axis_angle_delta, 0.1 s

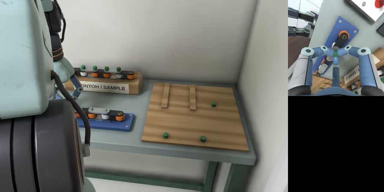R 362 171 906, 0 0 -100, 100 0 0, 9, tips 0 -12 131, 11 6 131, -10 6 131. Base. Camera -169 -153 1326, 81 13 -57, 15 -99 -1

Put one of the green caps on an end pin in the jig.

position: 0.0 0.0 -0.2; rotation: 0.99 -0.11 -0.04 0.1; gripper: 0.0; thumb: 0.0 0.7 -0.5; index: -1.0 -0.7 -0.7; middle: 1.0 -0.5 -0.7
base: 0.0 0.0 0.0
